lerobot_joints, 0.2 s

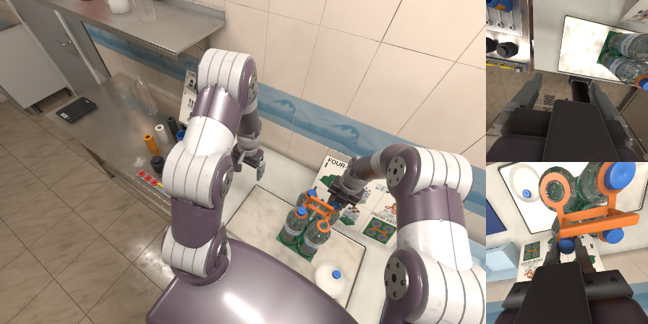R joints -18 48 18 83 -1 31 -158, 487 -48 318, 1 0 -100, 6 100 0, 31. L joints 15 26 22 109 0 22 -16, 400 279 378, 1 0 -100, -1 -100 0, 94. Torso joints 995. Base. Camera 4 41 1062, 49 32 -81, 55 -84 0
{"right_j1.pos": -18.4, "right_j2.pos": 48.0, "right_j3.pos": 18.2, "right_j4.pos": 82.8, "right_j5.pos": -0.6, "right_j6.pos": 30.6, "right_j7.pos": -157.9, "right_grip.pos": 33, "left_j1.pos": 14.9, "left_j2.pos": 26.3, "left_j3.pos": 22.4, "left_j4.pos": 108.9, "left_j5.pos": 0.5, "left_j6.pos": 21.7, "left_j7.pos": -16.1, "left_grip.pos": 100, "t1.pos": 995.1, "forward.pos": 0.0, "left.pos": 0.0, "turn_left.pos": 0.0}

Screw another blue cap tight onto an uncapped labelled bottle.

{"right_j1.pos": -18.4, "right_j2.pos": 48.1, "right_j3.pos": 18.2, "right_j4.pos": 82.7, "right_j5.pos": -0.5, "right_j6.pos": 30.6, "right_j7.pos": -158.0, "right_grip.pos": 0, "left_j1.pos": 14.9, "left_j2.pos": 26.4, "left_j3.pos": 22.4, "left_j4.pos": 108.8, "left_j5.pos": 0.5, "left_j6.pos": 21.8, "left_j7.pos": -16.1, "left_grip.pos": 100, "t1.pos": 995.2, "forward.pos": 0.0, "left.pos": 0.0, "turn_left.pos": 0.0}
